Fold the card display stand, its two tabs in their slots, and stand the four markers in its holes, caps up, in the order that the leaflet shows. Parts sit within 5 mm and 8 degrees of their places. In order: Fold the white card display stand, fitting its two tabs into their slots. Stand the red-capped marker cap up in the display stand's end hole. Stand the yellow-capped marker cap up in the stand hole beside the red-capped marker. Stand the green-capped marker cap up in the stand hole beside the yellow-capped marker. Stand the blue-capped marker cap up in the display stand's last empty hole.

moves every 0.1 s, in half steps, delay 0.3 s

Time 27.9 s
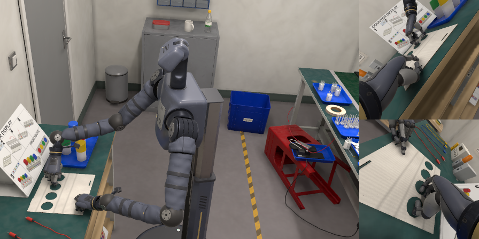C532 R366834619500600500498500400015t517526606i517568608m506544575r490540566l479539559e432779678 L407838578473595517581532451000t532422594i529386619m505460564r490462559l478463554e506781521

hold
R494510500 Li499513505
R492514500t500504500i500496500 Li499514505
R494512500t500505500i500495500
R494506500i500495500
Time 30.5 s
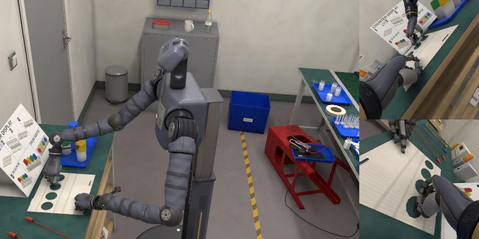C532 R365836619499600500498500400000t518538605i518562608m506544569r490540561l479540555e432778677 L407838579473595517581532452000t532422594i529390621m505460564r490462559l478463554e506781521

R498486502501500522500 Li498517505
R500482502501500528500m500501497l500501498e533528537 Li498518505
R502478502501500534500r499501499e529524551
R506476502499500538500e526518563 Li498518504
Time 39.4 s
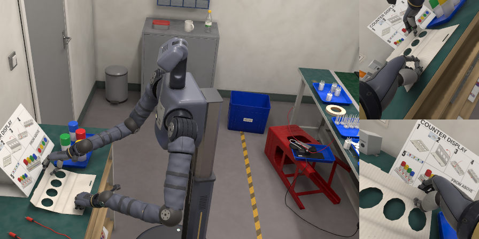C532 R357822622459589481409459504012t517537622i521567625m504561623r488561622l472571609e452793692 L407837579476596515582528450000t532422594i529390622m505460564r490462559l478463554e506781521

R518510499501500540500i500483495m500496499r500497499l501497500
R514510498501500536500i500483495m500495498r500496499l501496499
R512508498501500530500t500512495m500494498
R508504498501498522500r500496499l500497500
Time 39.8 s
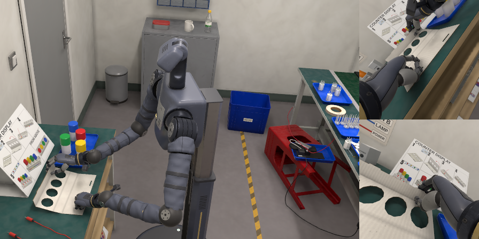C532 R359822622433572482427432503005t517543621i520566625m504561623r488560621l472570609e461797692 L407837579476596515582528451000t532422594i529391621m505460564r490462559l478463554e506781521

R504502498500498514500t501512495i499487496m500495498
R502502498500500508500t501513494m500495498r501496499
Rl500498500
Rt501514494 Li498507503
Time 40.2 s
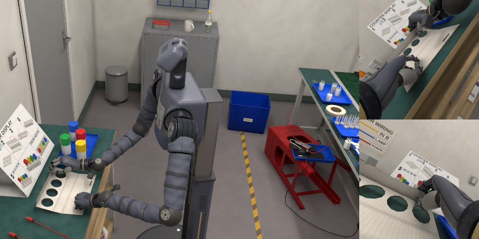C532 R361822622419556482443418502000t517544620i521561624m504559623r487558621l473567609e463797692 L407837579476596515582528451000t532422594i529391621m505460564r490462559l478463554e506781521

Rm501495498l500498500
L502506496
L502500492496504496500
Ri500487496m500494498r500496498l500497499 L498486490i499507502
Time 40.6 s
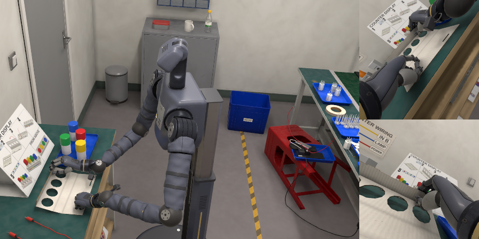C532 R361822622418554482445416502000t517544621i521561624m504558623r488557621l472565609e462797692 L407837579476596515582528451000t532422594i529390621m505460564r490462559l478463554e506781521

L492468494498502496500
L476456499i500504501
L450464501i501496499
Rt501516493l500499500 L432484504i501494498
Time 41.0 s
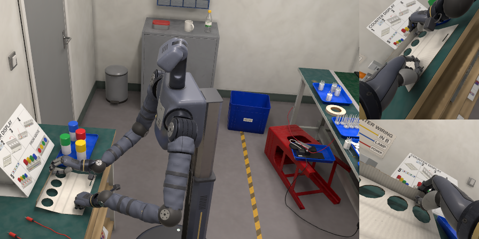C532 R361822622418554482445417502000t517544621i521561624m504558624r488557621l472565609e462797692 L407835578477596514581527449000t532422594i528394623m505460564r490462559l478463554e505780520

L428506504i501494498
L440524502
L466536501
L488540500
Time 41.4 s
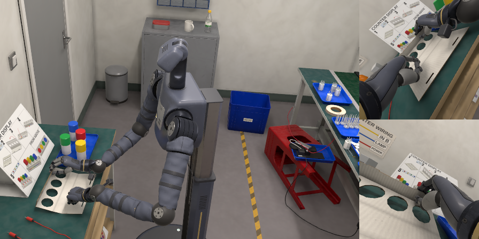C532 R361822622418554482445417502000t517544621i521560624m504557624r488556621l472564609e462797692 L398829578478597514582526448000t532422594i528393623m505460564r490462559l478463554e497779521

Ri499487496m500494497 L500540500
R504498500 L502540500
R510490498500502506500 L502542500
R516484498500502508500 L502542502
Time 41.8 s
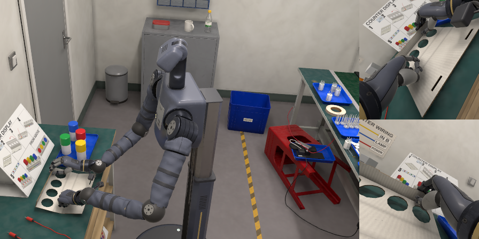C532 R361822622418554482445417502000t517544621i521560624m504557624r488556621l472564609e462797692 L389835578478597514582526448000t532422594i529390621m505460564r490462559l478463554e489780525

R518482496500502508500t501516493m501493497 L502540502
R516482496500502508500 Lt500502503
R518480498500500508500 Lt501503504i499506503
R520480497502500508500 Lt501504504i499507503
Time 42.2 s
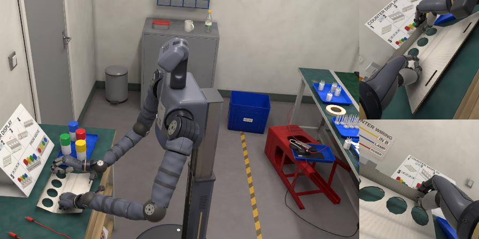C532 R363820622416551482448415502000t516544621i521558625m504557624r488556621l472563609e463797692 L389838578474595516581530449000t532420592i530385619m505460564r490462559l478463554e490780526

R522482497502500510500 Lt501504505i499508503
R524484495500500510500 Lt501505505i498509503
R524486495498500510500
R522488497498500510500 Lt501505505i498511505
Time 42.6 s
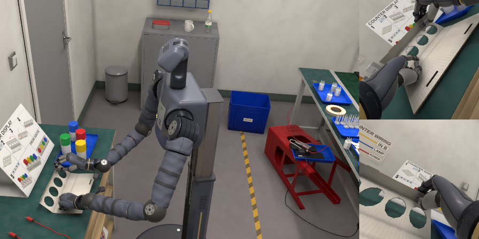C532 R368815622413547483452412502000t516544621i521558625m504557624r488556621l472563609e466798694 L389838578474595517580531450000t532420592i530385619m505460564r490462559l478463554e490780525

R522488497500500510500 Li498512505
R512492496500500502500t501514494i499491497 L502532500t501505505i497511505
R486496498500502484500t501512496i499493498m500494497r500498499 L502528500
R464498499499502466500t501507497i500496499m500497498r500499500 L502522500i497511504
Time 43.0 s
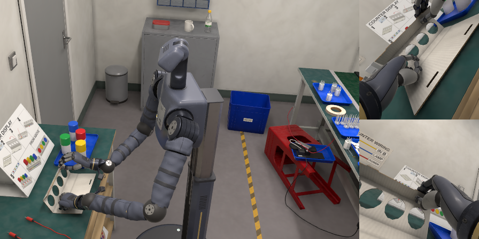C532 R373812621410540483459409502000t516544622i521558624m504556624r488556621l472563609e468798696 L389838578473595517580532449000t532421593i530387619m505460564r490462559l478463554e490780525

R456498501497500458500t500502500i501499500m500499500r500499500e488498494 L502514500t500504504
R456496501497500456500t500500499i501500500m500501500r500501500l500501500e468490501 L502508500i498511504
R456492501499500452500t500499500i500502500m500502500r500502500l500503500e458488495 L502502500i498511504
R460490499499500450500t500502499i500500499m500500499r500500499l500501500e452486487 L502496498i499510503
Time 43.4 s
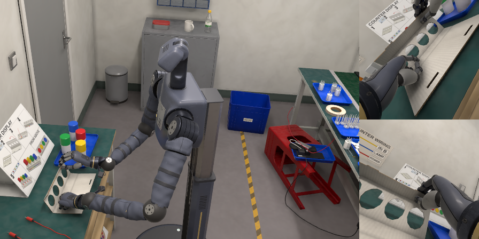C532 R372812621415550484449414502000t516543622i520558625m504556624r487556621l472563609e470799695 L389838579474595517580531449000t533423595i529388621m505460564r490462559l478463554e490780525

R462492495497500450500t500502499i500501499m500501500r500501500l500501500e444480486 L502488496t501501501
R464492493497500450500t500494499i500506499m500506500r500507500l500506500 L504476496t500499499i500508502
R468484493499500454500t500488500i500511500m500509500 L506462498t500497497
R470478493499500458500t499488501i500507501m500507501r500508500l500504500e428464484 L518458499i501497499
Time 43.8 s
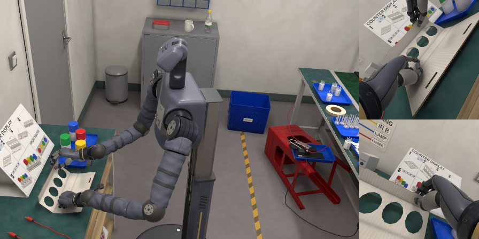C532 R364812622437576482423437504004t516540623i521560625m504558624r487558621l472565609e462797694 L389836579477596515581528449000t533425598i527392622m505460564r490462559l478463554e489780525

R472474491499500462500t499490502i500505501m500507501r500508501l500503500e426458486 L548466499t500498498i501492498
R472474489499500466500t500491502i500504501m500507501r500509501l500505500e428454486 L570484498i501492497
R472478487499498472500r500506500e434452488 L576504496t500499499i501495498
R470484489499500476500t500494500i500505500m500505500r500505500l500505500e444454488 L564522496
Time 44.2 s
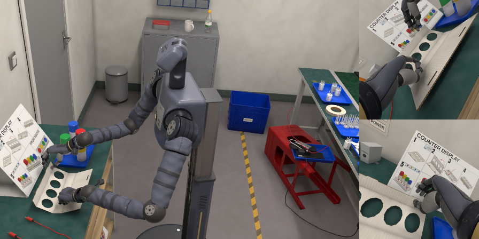C532 R357809620466592481406466505022t516530623i521569625m504566624r487565621l472570609e447790690 L391829578478597514582526448000t533423596i528399624m505460564r490462559l478463554e491779523

R472490489499500482500t500496500m500504500r500504500l500504500e459464481 L538534499
R478494487498500486500t500495500i500504500m500504500r500504500l500504500 L514540502
R486500488498500490500t500495500i500504500m500504500r500504500l500504500 L504540502
R492502488500500494500t500495500i500505500m500505500r500505500l500504500 L500534500
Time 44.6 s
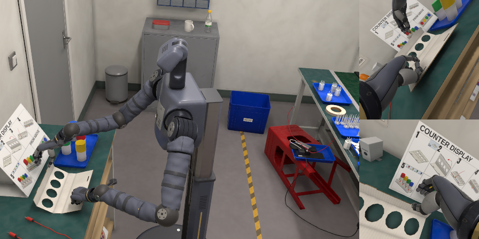C532 R352805617487597480401487504037t515521625i521573626m504573625r487574622l472576609e433780687 L405829577478597514582526449000t533422595i529391621m505460564r490462559l478463554e504778518

R498504490500500496500t500496500i500504500m500504500l500504500 L500526498
R500504490t500497500m500503500 L502522498
L502520500i499502501
Li499503502
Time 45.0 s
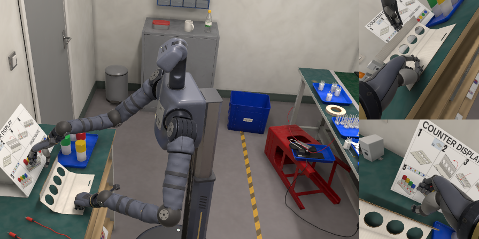C532 R349805615495598479400495504048t515515625i521579625m504578625r487579622l473581609e429776683 L407837578478596514582526448000t533422595i529389621m505460564r490462559l478463554e505779520

R496502502 L498516502i499503502
R496502502 Li499505502
Li499506503
Rt500498500i500502500m500502500r500502500l500502500 Li499507503
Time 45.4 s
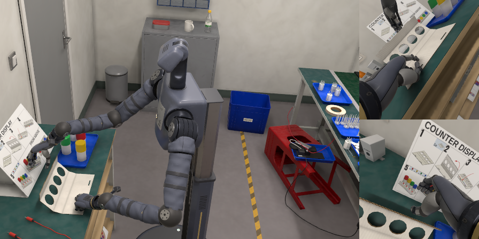C532 R349805613495598479400496504054t515513625i521581625m504581625r487581622l473583609e429776681 L407838577476596515581529449000t533422595i529386619m505460564r490462559l478463554e505779520

R504506496500498498500t500497500i500504500m500503500r500504500
R516510492500494498500t500498500i500502500m500502500r500502500l500502500
R526502491t500496500i500504500m500504500r500504500l500504500 Li499507503
R532488497t500498500i500502500m500502500r500502500l500502500 Li499508503
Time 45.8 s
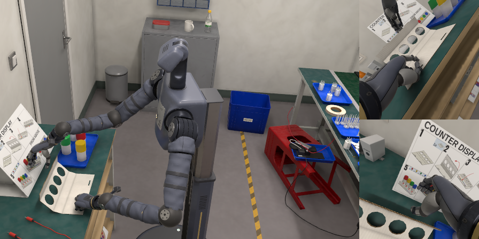C532 R349805613495598479400496504056t515511625i521582625m504582625r487582622l473585609e429776681 L407837578475596516581529449000t533422595i529387620m505460564r490462559l478463554e505779520

R542484497t500493500i500505500m500505500r500505500l500502500 L500516498
R550488499t500495500i500502500m500502500r500502500l500502500
R554490498t500490499i500506500m500506500r500506500l500504499e507506528 Li500509503
R556496498t500492499i500503500m500502500r500503500e503500534
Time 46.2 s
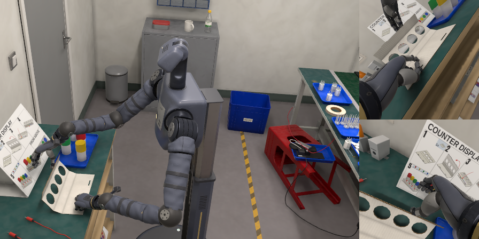C532 R356804612496598479400497502062t515509625i521586625m504586625r487586622l472588609e431778683 L407837578475595516581530449000t533422595i529388621m505460564r490462559l478463554e505779520

R552502501502498498500t500487499i499506500m500506500r500506500l500505498e509506524
R548510499502498496500t500490499i499502500m500502500r500502500l499505498e516514512 Li499509503
R540516499500500494500t500487499i500506500m500506500r500506500l499507497 Li499509503
R534518499500500494500t499491499i500503500m500504500r500503500
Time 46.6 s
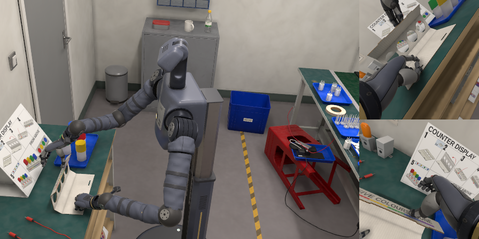C532 R368801612496598479400496502073t515503624i521591626m504591625r487592622l473590609e433780688 L407837578475596516581530449000t533422595i529389621m505460564r490462559l478463554e505779520

R526520499500500494500t499489498i500506500m500507500r500506500l500505498 L500510498i499510503
R520520499500500494500i500504500r500505500l500504498 L502500500
R516522500500500494500t499492497i500505500m501505500r500505500l500504498 L502490502496498494500
R514522500500500496500r501504500 L506480504496494496500i499509503
